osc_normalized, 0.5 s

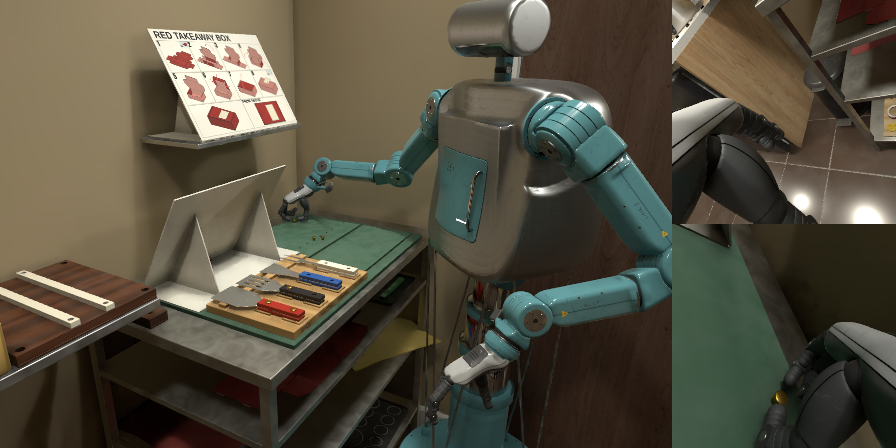R 407 -632 873, 8 -1 -100, 99 -8 8, 13, tips 18 27 106, 17 66 107, 6 44 74. L 270 330 804, 0 0 -100, -100 0 0, 96, tips 15 12 123, 21 -106 124, 4 -106 125. Base. Camera 699 999 1432, -25 -91 -32, -96 26 0

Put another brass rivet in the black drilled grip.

[-0.003, -0.007, -0.016, 0.000, 0.000, 0.000, 0.89, 0.000, 0.032, 0.000, 0.006, -0.038, -0.002, 0.000, 0.000, 0.000, 0.000, 0.000, 0.000, 0.000, 0.000, 0.000, -1.00, 0.000, 0.000, 0.000, 0.000, 0.000, 0.000, 0.000, 0.000, 0.000, 0.000, 0.000, 0.000]
